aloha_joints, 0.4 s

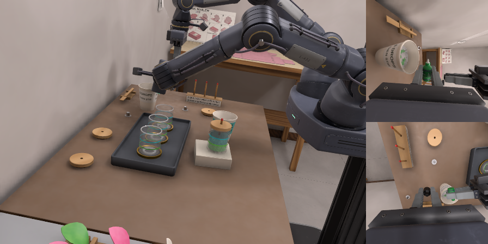R joints -8 59 15 53 -33 78 -152, 623 -87 174, 0 0 -100, 3 100 0, 18. L joints 8 71 11 60 55 53 -43, 668 -11 122, 22 -92 -31, -12 -34 93, 19. Torso joints 556. Base. Camera 485 1176 462, 6 -92 -39, -99 -12 12
[0.141, 1.241, 0.195, 1.045, 0.959, 0.922, -0.746, 0.18, -0.139, 1.027, 0.269, 0.925, -0.579, 1.356, -2.649, 0.16, 0.556, 0.000, 0.000, 0.000]

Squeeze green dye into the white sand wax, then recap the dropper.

[0.191, 1.160, 0.273, 1.263, 0.968, 0.811, -1.050, 0.13, -0.139, 1.027, 0.268, 0.925, -0.580, 1.355, -2.649, 0.09, 0.556, 0.000, 0.000, 0.000]
